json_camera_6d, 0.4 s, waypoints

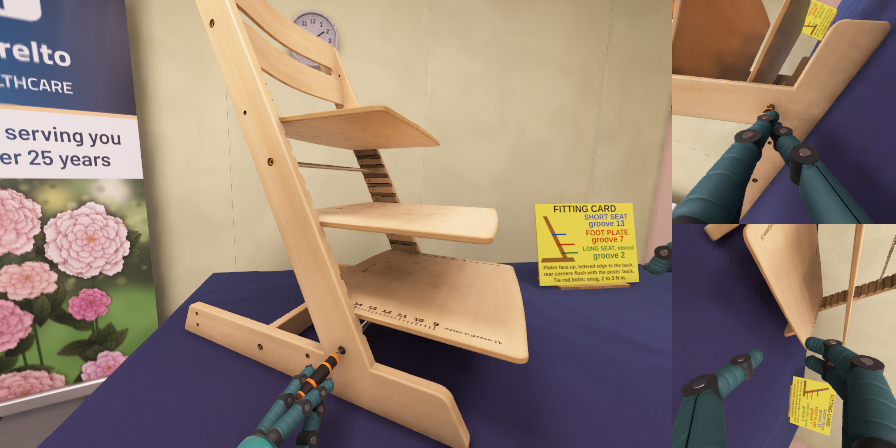R 389 76 307, -25 37 90, -16 -93 34, 46, tips 0 -32 145, 12 31 147, -12 31 146. L -22 241 367, 46 -18 87, 43 90 -5, 0, tips 0 -10 149, 12 -14 157, -12 -37 157. Base. Head 0 9. Camera 360, 0 -99 -15
{"right": {"position": [0.389, 0.076, 0.307], "rotation": [-0.954, 0.053, -0.294, -0.155, -0.929, 0.335], "gripper": 0.046, "thumb": [0.000, -0.032, 0.145], "index": [0.012, 0.031, 0.147], "middle": [-0.012, 0.031, 0.146]}, "left": {"position": [-0.022, 0.241, 0.367], "rotation": [0.777, -0.392, -0.493, 0.427, 0.903, -0.045], "gripper": 0.000, "thumb": [0.000, -0.010, 0.149], "index": [0.012, -0.014, 0.157], "middle": [-0.012, -0.037, 0.157]}, "base": [0.000, 0.000, 0.000], "head": [-0.002, 0.150]}

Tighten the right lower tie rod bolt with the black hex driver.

{"right": {"position": [0.389, 0.077, 0.308], "rotation": [-0.954, 0.053, -0.294, -0.155, -0.929, 0.336], "gripper": 0.046, "thumb": [0.000, -0.032, 0.145], "index": [0.012, 0.031, 0.147], "middle": [-0.012, 0.031, 0.147]}, "left": {"position": [-0.024, 0.240, 0.374], "rotation": [0.821, -0.265, -0.505, 0.323, 0.946, 0.029], "gripper": 0.000, "thumb": [0.000, -0.043, 0.125], "index": [0.012, -0.020, 0.157], "middle": [-0.012, 0.030, 0.136]}, "base": [0.000, 0.000, 0.000], "head": [-0.002, 0.150]}
